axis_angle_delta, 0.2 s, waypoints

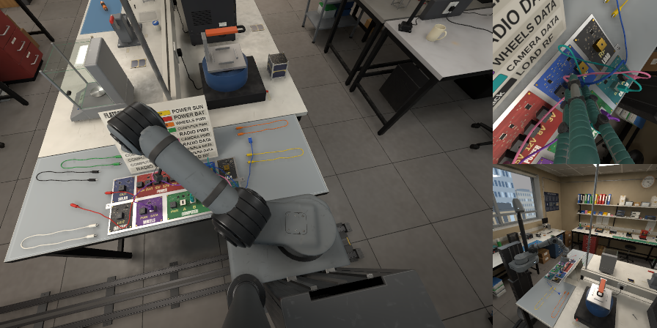R 414 308 934, 3 -46 -89, 2 -89 46, 21. Base. Camera 3 158 1706, 46 -8 -89, -17 -98 0

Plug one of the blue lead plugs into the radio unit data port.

position: 0.0 0.0 -0.1; rotation: -0.88 -0.26 0.41 1.2; gripper: 1.2
base: 0.0 0.0 0.0
